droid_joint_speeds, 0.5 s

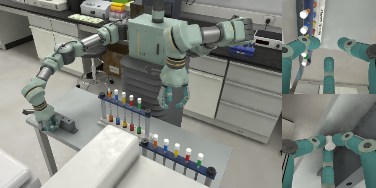R joints 84 23 -101 44 -113 104 -12, 613 -264 22, -18 0 -98, -98 0 18, 12, tips 0 -14 145, 13 7 146, -12 5 145. L joints 133 42 -122 82 -98 115 -147, 519 316 340, 0 0 -100, -78 -62 0, 32, tips 0 24 147, 21 -12 147, -21 -12 147. Torso joints 337. Base. Camera 1139 556 831, -71 -42 -57, -51 86 1

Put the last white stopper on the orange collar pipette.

[0.35, 0.16, -0.02, 0.52, -0.02, 0.23, 0.20, 1.00, 0.000, -0.002, -0.001, -0.005, 0.000, -0.001, 0.002, -0.001, -0.001, 0.00, 0.00, 0.00, -0.01, 0.00, 0.00, 0.00, 0.78, 0.000, 0.000, 0.000, 0.000, 0.000, 0.000, 0.000, 0.000, 0.000, 0.000, 0.000, 0.000, 0.000]
